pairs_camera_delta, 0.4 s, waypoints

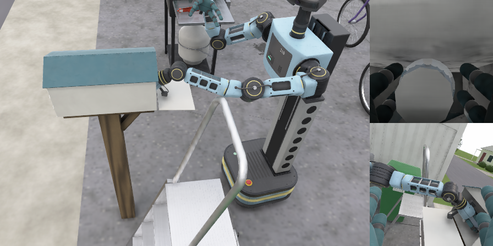R 92 -473 1378, -1 77 -63, -92 -26 -29, 112, tips 19 -66 131, 19 66 131, -19 66 131, -19 -66 131. L -222 -136 1325, -89 33 32, 2 72 -69, 65, tips 19 41 131, 19 -40 131, -19 -42 131, -19 41 131. Camera 1965, 4 -69 -73

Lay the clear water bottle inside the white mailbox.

R: position x=+0 y=+0 z=-1 rotation rx=+0.0 ry=-0.1 rz=+0.1 | L: position x=+29 y=-3 z=-2 rotation rx=+0.1 ry=-0.6 rz=+0.5 grip=+5 thumb thumb_x=+0 thumb_y=+3 thumb_z=+0 index index_x=+0 index_y=-3 index_z=+0 middle middle_x=+0 middle_y=-1 middle_z=+0 ring ring_x=+0 ring_y=+3 ring_z=+0
